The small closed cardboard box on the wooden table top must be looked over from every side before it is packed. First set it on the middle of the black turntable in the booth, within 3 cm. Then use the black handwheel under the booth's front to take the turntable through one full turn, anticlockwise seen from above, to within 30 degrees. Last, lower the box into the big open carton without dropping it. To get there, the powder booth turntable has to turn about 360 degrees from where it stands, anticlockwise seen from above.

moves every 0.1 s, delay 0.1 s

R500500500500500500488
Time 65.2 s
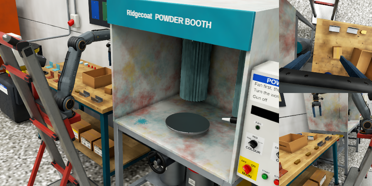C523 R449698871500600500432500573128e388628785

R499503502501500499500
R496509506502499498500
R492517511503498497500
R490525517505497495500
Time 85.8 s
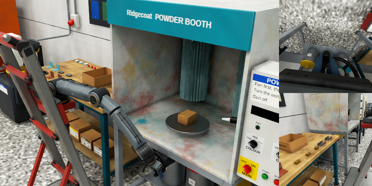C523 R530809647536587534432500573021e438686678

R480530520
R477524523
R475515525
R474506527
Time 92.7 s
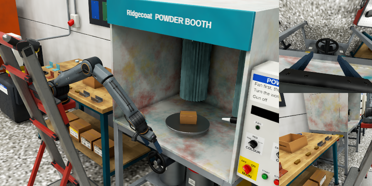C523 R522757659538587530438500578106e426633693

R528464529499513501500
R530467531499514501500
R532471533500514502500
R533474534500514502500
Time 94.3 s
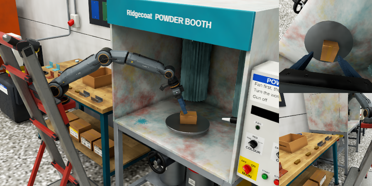C523 R577722715540592495510501599106e447639733

R507507504
hold
hold
hold
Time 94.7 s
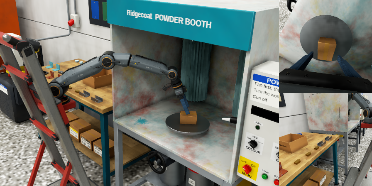C523 R580725716540591494513501599106e448641734

R500506499
R502513499501500500500
R504523499
R506528499
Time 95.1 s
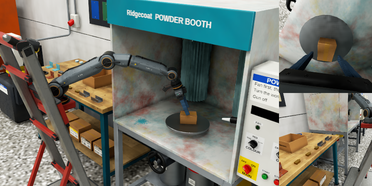C523 R580727716540591495512500599106e449642733

R506526499
R505522499500500500482
R505516499
R504513500
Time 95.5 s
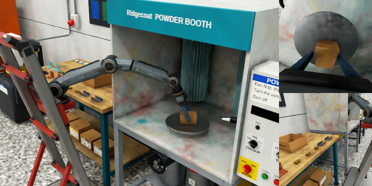C523 R583739716540591495512500599106e453650733

R502506500
hold
hold
R500500500500500500460
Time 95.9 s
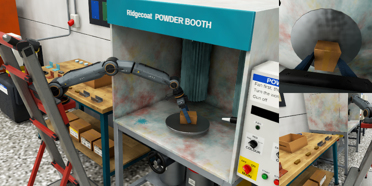C523 R584742716540591495512500599088e453652733

R500500500500500500460
R499500500499500500490
R499500500499500500490
R500500500500500500490
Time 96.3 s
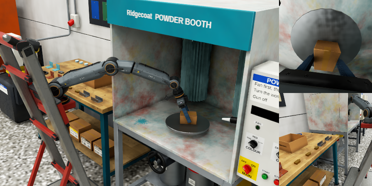C523 R584742716540591495512500599080e453651733

hold
hold
R500500500
hold
hold
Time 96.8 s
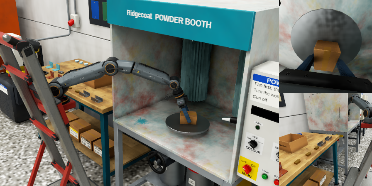C523 R584742715540591495512500599080e453651732

hold
R500492500
R498483500
R493469499
R484460498500499501500
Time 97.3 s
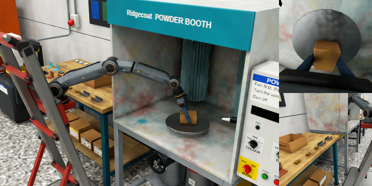C523 R583738715540591495512500599080e451648733

R468464495500497502500
R454476493500496502500
R446486491500496502500
R444491492500496503500
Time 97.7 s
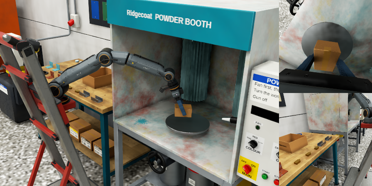C523 R571727714539592496509500600080e442633732

R443495493500496504500
R442496493500496504500
R443497494500496504500
R443497495500496504500
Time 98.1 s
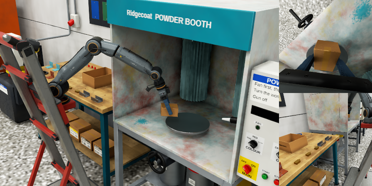C523 R547724710536593498503501600080e426616731

R443498496500496505500
R442498497500496505500
R442498499500496505500
R442497500500496505500
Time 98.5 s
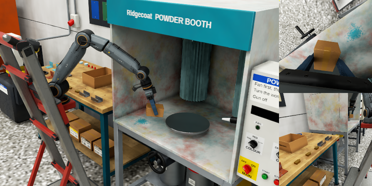C523 R523724709531595500497501600080e411605731

R443497502500496505500
R443497503500496505500
R443497505499495506500
R443497507499495507500
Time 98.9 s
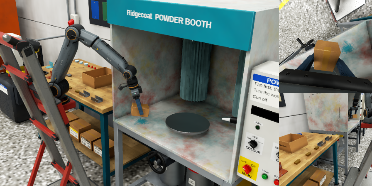C523 R498723709525597502491500600080e395597734

R443497509499496507500
R443497511500496506500
R444497514499496507500
R445496516499496508500
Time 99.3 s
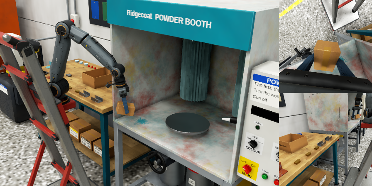C523 R474723713517599502484500599080e380591738

R446496521499496508500
R447496524499496507500
R451496530499495507500
R454496533499496508500
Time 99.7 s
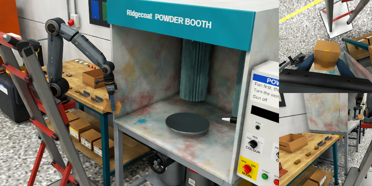C523 R450722722507600501479501598080e363589744

R458496538499496507500
R462496542499496506500
R467495547499497506500
R473495550500497505500
